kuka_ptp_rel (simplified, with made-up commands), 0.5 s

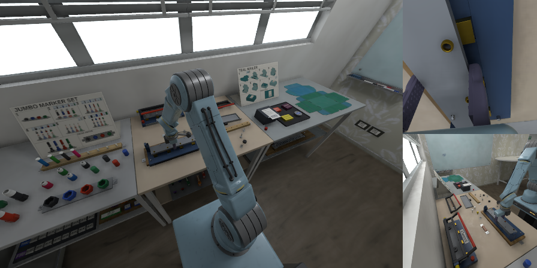R joints -8 38 5 109 -16 39 -82, 535 100 47, -1 0 -100, -100 1 1, 54. Torso joints 529. Head -23 46. Camera 14 153 668, 64 -28 -72, -40 -92 0

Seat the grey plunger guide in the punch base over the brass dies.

PTP_REL {A1 0.22, A2 0.42, A3 0.21, A4 -0.36, A5 -0.05, A6 0.65, A7 -0.45}
GRIP(69.0)
